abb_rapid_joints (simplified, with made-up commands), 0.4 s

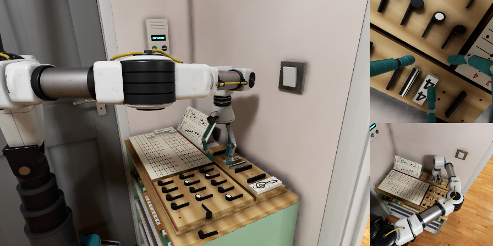R joints 95 38 -99 69 -88 83 118, 653 -215 846, 0 -2 -100, -5 100 -2, 61, tips 0 -37 199, 32 18 199, -32 19 200. Torso joints 300. Base. Camera 280 -841 1249, 33 88 -34, 93 -37 -5
MoveAbsJ [95.0,38.4,-98.8,69.3,-87.5,83.0,117.9], v10, fine, tool0;
g_MoveTo 61.4;
Set_thumb [0.0,-37.5,199.1];
Set_index [31.9,18.3,199.5];
Set_middle [-32.0,18.6,199.5];
Set_torso [300.1];
Set_base [0.0,0.0,0.0];

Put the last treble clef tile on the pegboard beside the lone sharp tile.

MoveAbsJ [93.5,39.9,-97.4,52.5,-86.5,83.2,99.7], v300, fine, tool0;
Set_thumb [0.0,-37.7,199.1];
Set_index [32.4,18.4,199.5];
Set_middle [-32.1,18.8,199.3];
Set_base [0.0,0.2,0.0];
